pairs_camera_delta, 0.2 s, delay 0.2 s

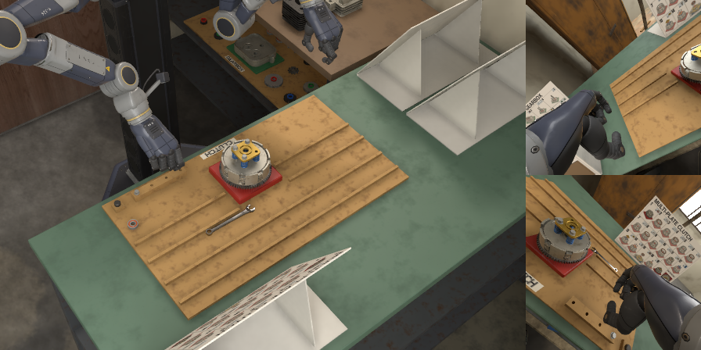R -227 -24 1581, -1 66 75, 73 51 -45, 9, tips 18 30 106, 18 64 108, 6 43 74, -10 40 66, -22 39 60. L 140 -302 1705, -3 65 76, -62 -61 50, 24, tips 16 -20 106, 16 -74 108, 6 -44 74, -10 -40 66, -22 -39 59. Base. Camera 1303, 3 -65 -76

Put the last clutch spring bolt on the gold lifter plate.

R: position x=-52 y=+29 z=+5 rotation rx=+1.1 ry=-22.0 rz=-26.0 thumb thumb_x=+0 thumb_y=+0 thumb_z=+0 index index_x=+0 index_y=+0 index_z=+0 middle middle_x=+0 middle_y=+0 middle_z=+0 ring ring_x=+0 ring_y=+0 ring_z=+0 little little_x=+0 little_y=+0 little_z=-1 | L: position x=+0 y=+0 z=+0 grip=+1 thumb thumb_x=+0 thumb_y=+0 thumb_z=+0 index index_x=+0 index_y=+0 index_z=+0 middle middle_x=+0 middle_y=+0 middle_z=+0 ring ring_x=+0 ring_y=+0 ring_z=+0 little little_x=+0 little_y=+0 little_z=+0 | base forward=+0 left=+0 turn_left=+0.0
